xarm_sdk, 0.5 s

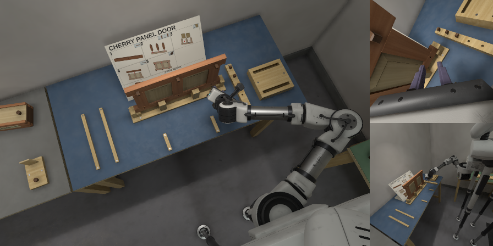R 741 -61 175, 64 -20 -74, -63 -69 -36, 30. Base. Camera 371 227 1228, 26 -10 -96, -35 -94 0
arm.set_servo_cartesian([741.0, -61.5, 175.2, -153.8, -34.7, -58.3])
arm.set_gripper_position(231)
base.move(0.0, 0.0, 0.0)

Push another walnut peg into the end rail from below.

arm.set_servo_cartesian([741.2, -182.3, 131.4, -162.9, -12.0, -70.3])
base.move(0.1, 0.2, 0.0)
